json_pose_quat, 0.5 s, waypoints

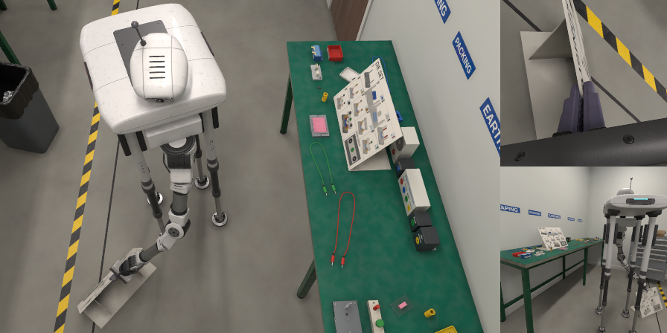R 333 -476 255, -11 -65 -75, -76 -43 49, 3. Base. Camera 1116 -121 2375, -46 22 -86, 39 92 3
{"arm": {"position": [0.333, -0.476, 0.255], "rotation": [0.340, 0.841, -0.409, 0.100], "gripper": 0.003}, "base": [0.000, 0.000, 0.000]}

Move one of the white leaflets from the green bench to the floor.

{"arm": {"gripper": 0.025}}
